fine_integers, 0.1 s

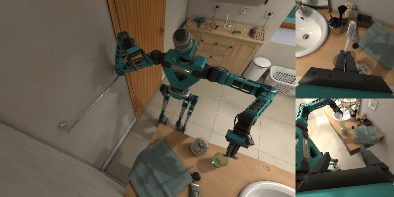R 295 -205 439, 27 77 -58, 95 -31 5, 94. L 514 437 238, 63 6 -77, 7 -100 -2, 10. Camera 865 175 997, -51 -32 -80, -48 88 -5
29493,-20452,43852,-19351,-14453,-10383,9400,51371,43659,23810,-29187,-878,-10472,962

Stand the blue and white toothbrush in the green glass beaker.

29505,-20457,43846,-19352,-14453,-10382,9400,51616,44307,22193,-29094,-1337,-10801,0
